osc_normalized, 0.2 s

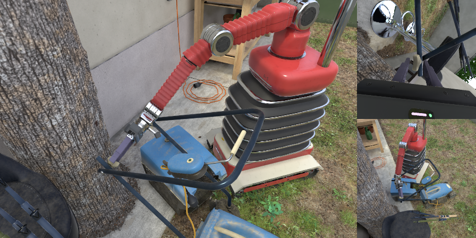R 912 233 587, 74 56 -38, 3 54 84, 44. Camera 805 917 1348, -19 -74 -65, -96 26 -2

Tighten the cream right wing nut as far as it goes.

[-0.003, 0.001, -0.001, 0.000, 0.000, 0.000, 0.83]
